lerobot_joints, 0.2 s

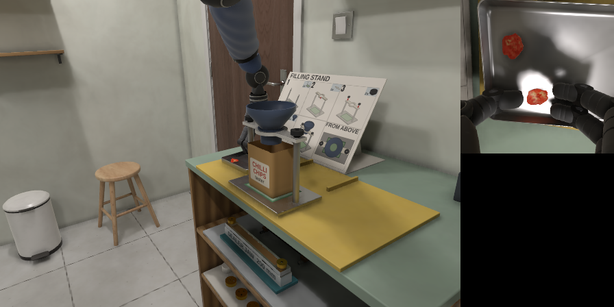R joints 92 7 -126 44 -64 24 -26, 1045 -141 19, 5 -1 -100, -93 37 -5, 36, tips 0 -30 158, 15 29 160, -15 29 160. Torso joints 725. Base. Camera 139 -618 386, 78 53 -34, 54 -84 -5
{"j1.pos": 92.4, "j2.pos": 7.4, "j3.pos": -125.5, "j4.pos": 43.5, "j5.pos": -63.9, "j6.pos": 23.7, "j7.pos": -26.2, "grip.pos": 24, "thumb_x.pos": 0.0, "thumb_y.pos": -29.7, "thumb_z.pos": 158.4, "index_x.pos": 15.2, "index_y.pos": 28.6, "index_z.pos": 159.7, "middle_x.pos": -15.2, "middle_y.pos": 28.6, "middle_z.pos": 159.7, "t1.pos": 725.4, "forward.pos": 0.0, "left.pos": 0.0, "turn_left.pos": 0.0}

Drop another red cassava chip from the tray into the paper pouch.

{"j1.pos": 92.4, "j2.pos": 7.4, "j3.pos": -125.5, "j4.pos": 43.5, "j5.pos": -63.9, "j6.pos": 23.7, "j7.pos": -26.2, "grip.pos": 18, "thumb_x.pos": 0.0, "thumb_y.pos": -25.7, "thumb_z.pos": 158.4, "index_x.pos": 15.2, "index_y.pos": 23.6, "index_z.pos": 159.7, "middle_x.pos": -15.2, "middle_y.pos": 23.6, "middle_z.pos": 159.7, "t1.pos": 725.4, "forward.pos": 0.1, "left.pos": 0.0, "turn_left.pos": 0.0}
